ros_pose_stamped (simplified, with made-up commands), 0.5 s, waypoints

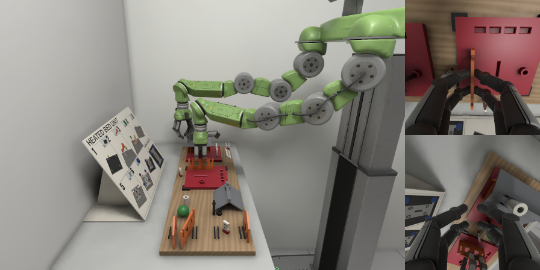R 668 -291 143, 0 0 -100, -89 -46 0, 16, tips 18 -16 147, 18 16 146, -18 15 146, -18 -15 146. L 581 -106 83, 0 -1 -100, 5 100 -1, 0, tips 18 7 146, 18 -8 146, -18 -8 146, -18 8 146. Base. Camera 596 977 582, -2 -94 -33, -100 2 -1
right_pose: {position: {x: 0.6679, y: -0.2911, z: 0.1432}, orientation: {x: 0.854, y: -0.520, z: 0.001, w: 0.000}}
right_gripper: {position: 0.0158}
right_thumb: {thumb_x: 0.0184, thumb_y: -0.0159, thumb_z: 0.1466}
right_index: {index_x: 0.0184, index_y: 0.0160, index_z: 0.1463}
right_middle: {middle_x: -0.0184, middle_y: 0.0155, middle_z: 0.1462}
right_ring: {ring_x: -0.0184, ring_y: -0.0155, ring_z: 0.1462}
left_pose: {position: {x: 0.5808, y: -0.1064, z: 0.0831}, orientation: {x: -0.023, y: -1.000, z: 0.006, w: 0.002}}
left_gripper: {position: 0.0000}
left_thumb: {thumb_x: 0.0185, thumb_y: 0.0073, thumb_z: 0.1459}
left_index: {index_x: 0.0184, index_y: -0.0082, index_z: 0.1460}
left_middle: {middle_x: -0.0184, middle_y: -0.0078, middle_z: 0.1458}
left_ring: {ring_x: -0.0184, ring_y: 0.0078, ring_z: 0.1457}
base: {forward: 0.0000, left: 0.0000, turn_left: 0.000}

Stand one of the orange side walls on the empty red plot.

right_pose: {position: {x: 0.6688, y: -0.2914, z: 0.1426}, orientation: {x: 0.854, y: -0.520, z: 0.000, w: 0.001}}
right_thumb: {thumb_x: 0.0184, thumb_y: -0.0160, thumb_z: 0.1461}
right_index: {index_x: 0.0184, index_y: 0.0163, index_z: 0.1464}
right_middle: {middle_x: -0.0184, middle_y: 0.0158, middle_z: 0.1461}
right_ring: {ring_x: -0.0184, ring_y: -0.0158, ring_z: 0.1461}
left_pose: {position: {x: 0.5807, y: -0.1064, z: 0.0801}, orientation: {x: -0.023, y: -1.000, z: 0.005, w: 0.004}}
left_gripper: {position: 0.0048}
left_thumb: {thumb_x: 0.0181, thumb_y: 0.0110, thumb_z: 0.1463}
left_index: {index_x: 0.0184, index_y: -0.0108, index_z: 0.1466}
left_middle: {middle_x: -0.0184, middle_y: -0.0114, middle_z: 0.1464}
left_ring: {ring_x: -0.0184, ring_y: 0.0104, ring_z: 0.1463}
base: {forward: 0.0001, left: 0.0000, turn_left: 0.000}
